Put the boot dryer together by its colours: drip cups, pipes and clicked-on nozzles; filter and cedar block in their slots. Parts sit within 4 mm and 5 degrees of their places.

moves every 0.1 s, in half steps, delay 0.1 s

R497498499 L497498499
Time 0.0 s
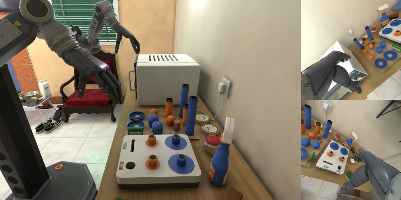C525 R461546358500600500599500485096t515488623i521606624m504606625r487607622l472604602e393536310 L466533477500600500401500515096t515512623i521394624m504394625r487393622l472396602e403529531

B502497503
B507489509
B514479518
B521469528
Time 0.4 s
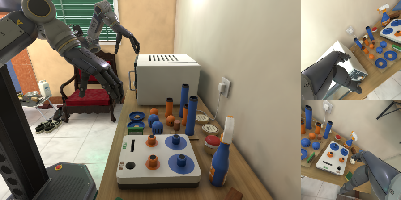C525 R463546358500600500599500487096t515488623i521606624m504606625r487607622l472604602e395536308 L466533478500600499401500513096t515512623i521394624m504394625r487393622l472396602e402529530

B526461535
B531454540
B534450544
B536449547
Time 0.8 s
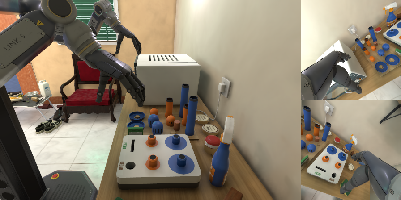C525 R483546350500600500600500499096t515488623i521606624m504606625r487607622l472604602e422536293 L470533469500600500400500500096t515512623i521394624m504394625r487393622l472396602e399529513

B536449547
B534451545
B530455540
B526461535
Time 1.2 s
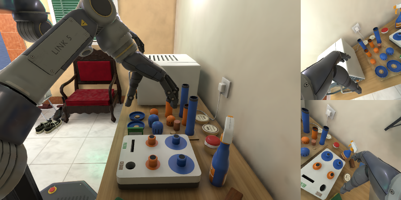C525 R503547347500600500599500513096t515488623i521606624m504606625r487607622l472604602e451536282 L474533463500600500401500487096t515512623i521394624m504394625r487393622l472396602e398529497

B521469528
B515479520
B507489510
hold
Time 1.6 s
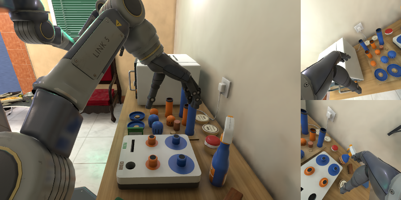C525 R513547346500600500598500519096t515488623i521606624m504606625r487607622l472604602e463536278 L477533460499600500402500480096t515512623i521394624m504394625r487393622l472396602e398529490

hold
hold
hold
hold
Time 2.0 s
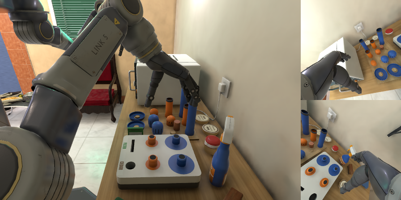C525 R512546347500600500598500519096t515488623i521606624m504606625r487607622l472604602e464536278 L475533461500600500402500480096t515512623i521394624m504394625r487393622l472396602e398529490

hold
hold
hold
hold
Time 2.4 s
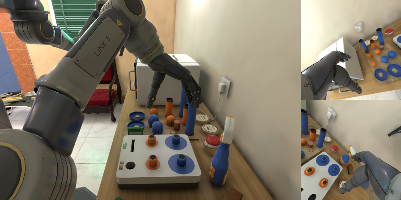C525 R512546347500600500598500520096t515488623i521606624m504606625r487607622l472604602e464536278 L476533461500600500402500480096t515512623i521394624m504394625r487393622l472396602e398529490

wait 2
Li501500500r500508501l500501501
Li502500500m501500500r500538496l502520507
Lm502500500r502563471l505552499
Li502500500r502555450l507563472
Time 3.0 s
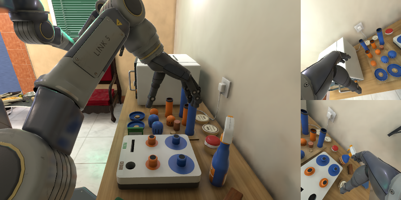C525 R512546347500600500598500519096t515488623i521606624m504606625r487607622l472604602e464536278 L476533461500600500402500480096t515512623i522395624m504394625r487405623l472400604e398529490

Lr502529451l505543453
Lr501506474l502516460
Ll500500483
Lr501500498l501500497
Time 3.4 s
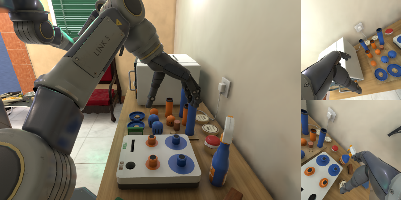C525 R512546347500600500598500519096t515488623i521606624m504606625r487607622l472604602e464536278 L476533461500600500402500480096t515512623i524395624m506394625r490460570l478462564e398529490

R485490486500504500500 L499514494500504500500r500500498l501500498
R459474461500510500500 L502540487500508500500
R436462445500514500500e481480460 L501564481500514500500r500500498
R423456443500518500500e482446441 L501582478500520500500r500500498l500500498
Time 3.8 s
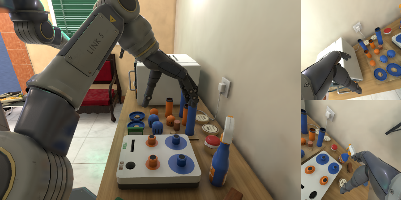C525 R508544343500600500599500516096t515488623i521606624m504606625r487607622l472604602e463536276 L476538460499600500401499483096t515512623i524395624m506394625r490460568l479462562e397532489

R418454441500522500500e479422436 L503592477502526499500
R416454442500524500500e472410435 L503594477501530497500
R416452442501524502500e461402437 L504594479499530498500
R416452442499524503500e449398437 L504596479500532500500
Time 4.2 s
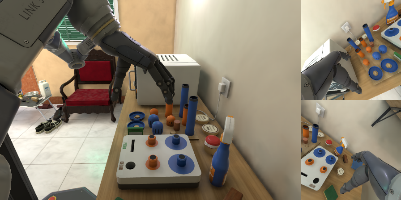C525 R489533330501600500600499498096t515488623i521606624m504606625r487607622l472604602e455516259 L477560454500600500400500505096t515512623i524395624m506394625r490460566l479461560e388549480

R415454445499524503500e433394444 L502596480500532500500e485524479
R415454445499524503500e413398446 L502594480500532500500e476534470
R419456448499520503500e398414453 L502594483499532498500e481536463
R429460453501514502500e393436463 L502596480499530498500e485528470
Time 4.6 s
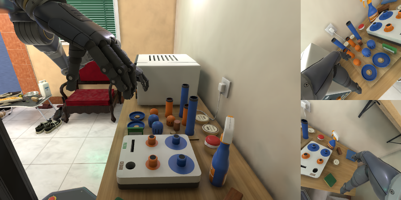C525 R473524319501600500598499482096t515488623i521606624m504606625r487607622l472604602e442499250 L478579451499600500403499526096t515512623i524395624m506394625r490460566l479461560e384555475

R449472467501510502500e417462476 L502594483502528499500e493522476
R476486486e463482492 L502590487502526499500e499520478
L501580490500520500500e501516481
L501564495500512500500e501512486
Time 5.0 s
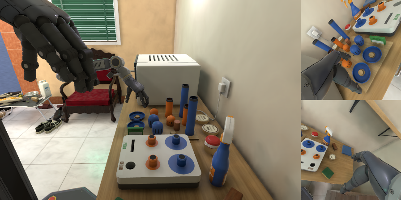C525 R462518312501600500597499474096t515488623i521606624m504606625r487607622l472604602e426490245 L479599447500600500411500546096t515512623i524395624m506394625r490460566l479461560e382560469

L501540497499506498500e499508491
L497514499
L496500500
hold
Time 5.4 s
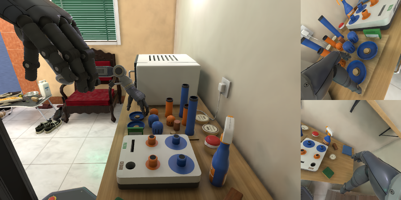C525 R462518313500600500597500475096t515488623i521606624m504606625r487607622l472604602e426490245 L479609446500600499414500552096t515512623i524395624m506394625r490460566l479461560e382562467

hold
hold
hold
R497498499
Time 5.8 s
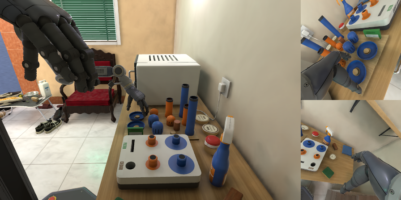C525 R462518312500600500597500475096t515488623i521606624m504606625r487607622l472604602e426490245 L479609446500600499414500552096t515512623i524395624m506394625r490460566l479461560e382562467

hold
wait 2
L499520498t500492501i500511501m500508500
L499538498t500488501i500515501m500512500
L499528498t500488501i500514500m500512500
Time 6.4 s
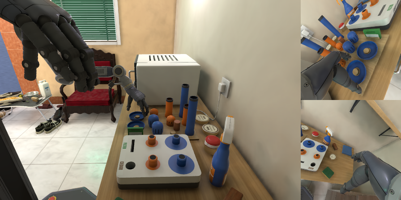C525 R462518312500600500597500475096t515488623i521606624m504606625r487607622l472604602e426490245 L479612446500600499414500552094t515508624i524401626m506398625r490460566l479461560e382563466

Lt500488500i500499500m500512500
L497502499t500496501i500501500m501500500
Lt500489501i499507501m500504500r500499499l500499499
Lt500482502i499513501m500509500r500500497l501500497
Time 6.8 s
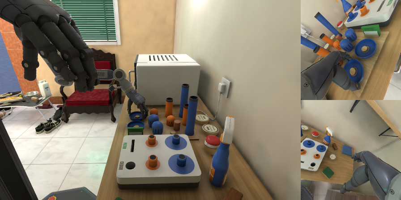C525 R462518312500600500597500475096t515488623i521606624m504606625r487607622l472604602e426490245 L479614446500600500414500552084t515503624i524405625m506404625r490460566l479461560e381564465

L498496501t501474501i499514501m500512500
L500472500r500500497l501500497
L502442496i499514501r500500497l501500497
L511422482r500500497
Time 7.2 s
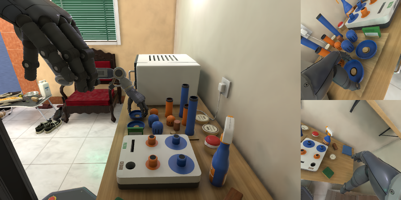C525 R462518312500600500597500475096t515488623i521606624m504606625r487607622l472604602e426490245 L480610446500600500414500552082t515502624i524406625m506405625r490460563l479461557e382563466

L521414465r500500497l500500498
L536424442r500500497l500500498e561476529
L547442426
L554462418r500499498l500499498
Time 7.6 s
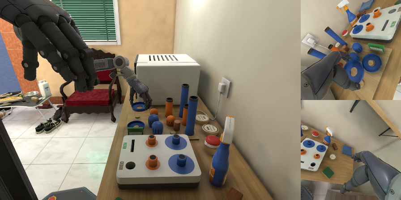C525 R462518312500600500597500475096t515488623i521606624m504606625r487607622l472604602e426490245 L487592434500600500414500552082t515503624i524406625m506405625r490461559l479461553e394558472

L557476411500500500500
L556486410
L556492410r500499499l500499499e589482478
L559498410e587480470
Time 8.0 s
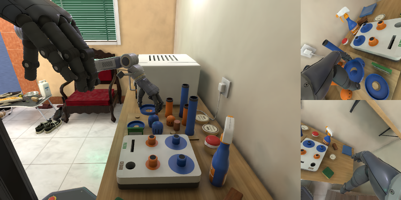C525 R463518312500600500597500475096t515488623i521606624m504606625r487607622l472604602e426490245 L498589417499600500414499552082t515503624i524406625m506405625r490460558l479460552e409556470

L559502410e585482460
L559504410r499499499l500499499e581482453
L559504410e578480448
R496498500 L555506412e573478442
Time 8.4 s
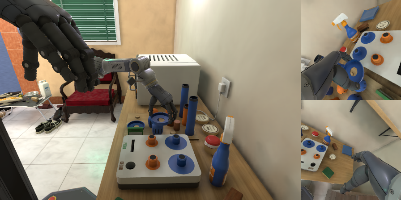C525 R462518312500600500597500475096t515488623i521606624m504606625r487607622l472604602e426490245 L511590396499600500414499552082t515503624i524406625m506405625r490459557l478459551e428551461

L552508419r500498499e563478438
L542510434e549482444
L531510454
L516506477
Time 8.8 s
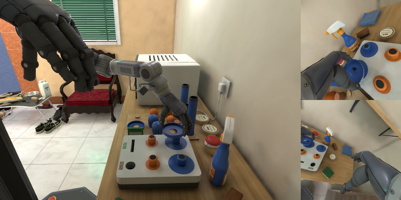C525 R462518312500600500597500475096t515488623i521606624m504606625r487607622l472604602e425490245 L522592379499600500414499552082t515503624i524406625m506405625r490457556l478458551e442546448

hold
hold
hold
hold
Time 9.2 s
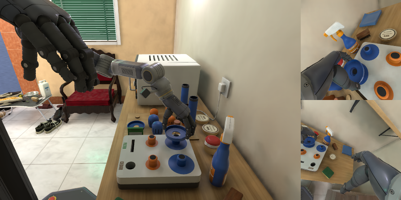C525 R462518312500600500597500475096t515488623i521606624m504606625r487607622l472604602e425490245 L523592377500600500414500552082t515503624i524406625m506405625r490457556l478458551e444546445

hold
L498500504
hold
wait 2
L497502499
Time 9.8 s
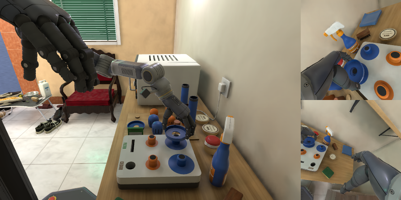C525 R462518312500600500597500475096t515488623i521606624m504606625r487607622l472604602e425490245 L523592378500600500414500552082t515503624i524406625m506405625r490457556l478458551e444546445

L499508498501500502500
L499512498
L500514500
L498524501
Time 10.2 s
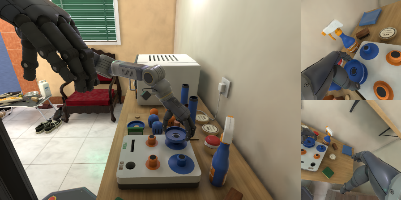C525 R462518312500600500597500475096t515488623i521606624m504606625r487607622l472604602e425490245 L524595377499600500414499552082t515503624i524406625m506405625r490457556l478458551e444546444

L498530501
L497526502
L497520502
L498512501
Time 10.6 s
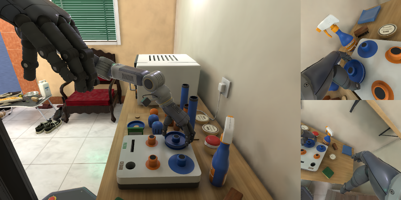C525 R462518312500600500597500475096t515488623i521606624m504606625r487607622l472604602e425490245 L524601377499600500414499552082t515502624i524406625m506405625r490457556l478458551e443549443

hold
Lt502475501m499512500
hold
Lt502481501i499510501m499509500
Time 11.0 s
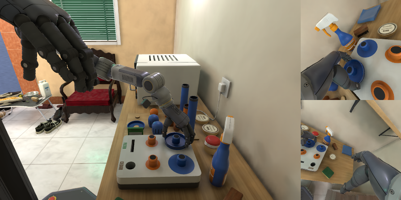C525 R462518312500600500597500475096t515488623i521606624m504606625r487607622l472604602e425490245 L524601377499600500414499552082t515503624i524406625m506405625r490457556l478458551e443549443

Lt500494501i500503500m500503500
L497498502t499501500i500499500m501499500
L497496502t499502500i500498500m501497500
L497492502t499503500i500497500m501496500
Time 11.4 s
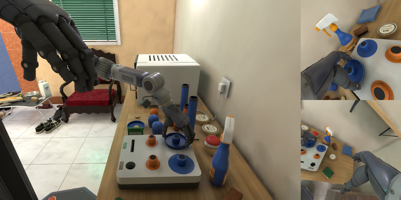C525 R462518312500600500597500475096t515488623i521606624m504606625r487607622l472604602e425490245 L523601377499600500414499552086t515505624i524404625m506403625r490457556l478458551e443549443

L494466506t500504500i500496500m500496500
L486442515t500507499i500491499m500492500r500502504l500501504e502484524
L466438533r500501503l500501503e485490546
L445448553r500502507l501502506
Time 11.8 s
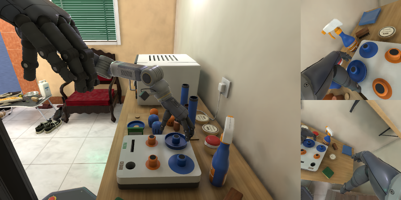C525 R462518312500600501597500475096t515488623i521606624m504606625r487607622l472604602e425490245 L520592381499600500414499552096t515511623i524395624m506395626r490458559l478459553e442547449

L431468565r500501504l500500503
L426488571r500500504l500500503
L426502571r500500502l500500502e422528552
L426510571r500500502e416526546
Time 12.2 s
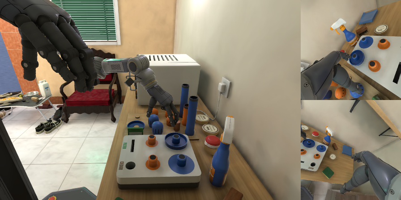C525 R462518312500600500597500475096t515488623i521606624m504606625r487607622l472604602e425490245 L507587394500600500414500551096t515512623i524394624m506394625r490459563l478460557e431551458

L426516571r500500502
L427522570500502500500r500500502l501500501
L429532569r500501501
L433542564r500501501e400524507
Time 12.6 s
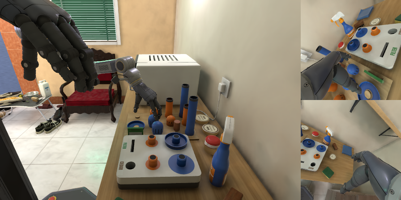C525 R462518312500600501597500475096t515488623i521606624m504606625r487607622l472604602e425490245 L492591409500600500415500552096t515512623i524394624m506394625r490459565l479460558e411558467

L442554555l500501501e409518499
L453562543e425516490
L471560526e451514487
L486550512e473510490
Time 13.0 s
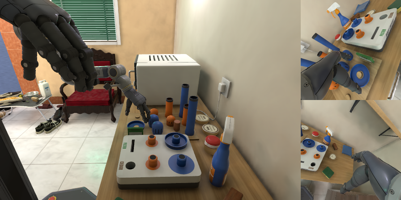C525 R462518312500600500597500475096t515488623i521606624m504606625r487607622l472604602e425490245 L481604421500600500415500552096t515512623i524394624m506394625r490460566l479461559e390563466

L493530504
hold
hold
hold
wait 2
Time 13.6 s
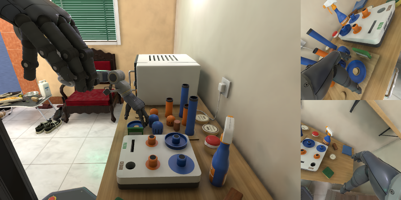C525 R462518312500600500597500475096t515488623i521606624m504606625r487607622l472604602e425490245 L480609421500600500415500552096t515512623i524394624m506394625r490460566l478461560e387564465

L500498500
hold
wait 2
L499522498t500492501i500512501m500508500
L499540498t500488501i500515501m500512500
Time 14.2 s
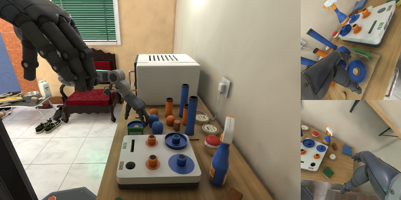C525 R462518312500600500597500475096t515488623i521606624m504606625r487607622l472604602e425490245 L480609421500600500415500552096t515512623i524394624m506394625r490460566l478461560e387564465

L499528498t500488501i500514501m500512500
L498510501t500487500i500498500m500512500
Lt500494501i499502500m500501500
Lt500486502i499508501m500504500r500500498l500499498
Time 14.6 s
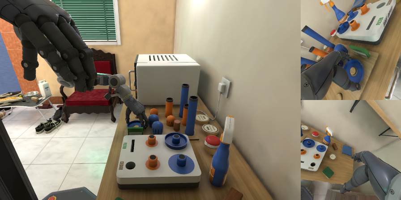C525 R462518312500600500597500475096t515488623i521606624m504606625r487607622l472604602e425490245 L480614421500600500415500552084t515503624i524405625m506404625r490460566l478461560e387565463

Lt500479502i499514501m500510500r500500497l501500497
L498496501t501476501i499513501m500511500l501499497
L498474501t501476501i499514501m500512500r500500497l501499497
L501448497r500500497
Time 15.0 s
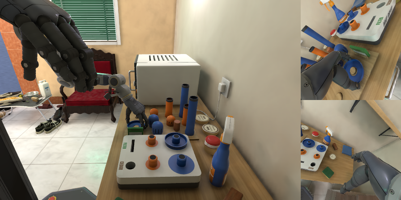C525 R462518312500600500597500475096t515488623i521606624m504606625r487607622l472604602e425490245 L480614421499600500415499552082t515502625i524405625m506404625r490460563l479460557e387565463

L507428484l500500498
L515418470m500511500r500500497l500500498
L528424453
L540438437r500499497l500499498e586482505
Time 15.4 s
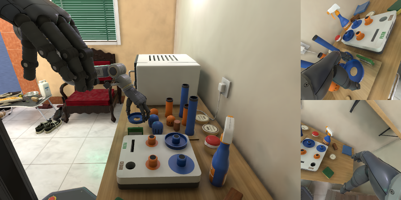C525 R462518312500600500597500475096t515488623i521606624m504606625r487607622l472604602e425490245 L483598417500600500415500552082t515502625i524406625m506404625r490460560l479460554e392563466

L547454426e595478496
L552466422e597478483
L551478417499498498500r499499498l500499498e593480474
L550486415e588480465
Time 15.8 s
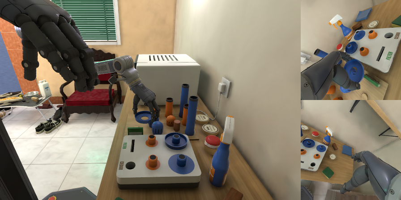C525 R462518312500600500597500475096t515488623i521606624m504606625r487607622l472604602e425490245 L495589398499600500414499552082t515502625i524406625m506404625r490459557l478459552e418557463

L552490414e583478456
L553494416r500498499e579474449
L553498416e573474446
L551500417e568474438
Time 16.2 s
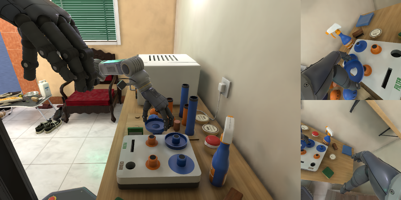C525 R462518312500600500597500475096t515488623i521606624m504606625r487607622l472604602e425490245 L505587381499600500414499551082t515502625i524406625m506404625r490458556l478458551e432553455

L553502416e562472432
L552504419e556470428
L549508421e547470426
L547512426
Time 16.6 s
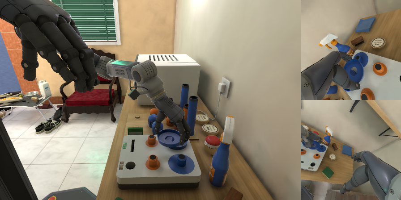C525 R462518312500600500597500475096t515488623i521606624m504606625r487607622l472604602e425490245 L518588360499600500414499551082t515502625i524406625m506404625r490457556l478458551e448545436

L537520444
L524522465
L511514487
L502504499
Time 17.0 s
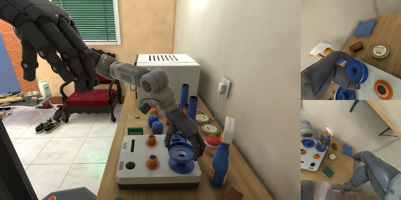C525 R462518312500600500597500475096t515488623i521606624m504606625r487607622l472604602e425490245 L524592351499600500414499551082t515502625i524406625m506404625r490457556l478458551e452542425

hold
hold
hold
hold
L497504499502500499500
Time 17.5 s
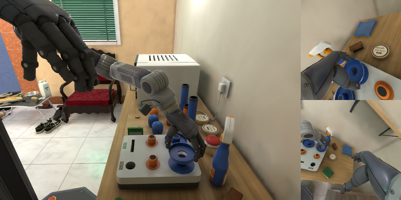C525 R462518312500600500597500475096t515488623i521606624m504606625r487607622l472604602e425490245 L524592351500600500414500551082t515502625i524406625m506404625r490457556l478458551e452542425

L498510497
L496514498
L498516501
L499522503
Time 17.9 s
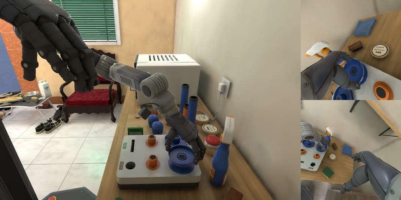C525 R462518312500600500597500475096t515488623i521606624m504606625r487607622l472604602e425490245 L524596350500600501414500551082t515502625i524406625m506404625r490457556l478458551e451543424

L498528501
L497528502
L497522502
hold
